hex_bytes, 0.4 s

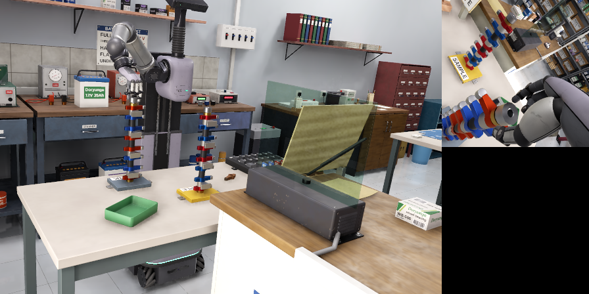R -301 242 1484, 0 100 0, 77 0 -64, 29, tips 13 11 104, 12 68 105, 5 37 62, -8 34 55. Base. Camera 586, 3 26 97, 100 -10 0

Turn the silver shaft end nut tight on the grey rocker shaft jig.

7CA78A7FD800800800A40800800800800800800800800800800800800800800800
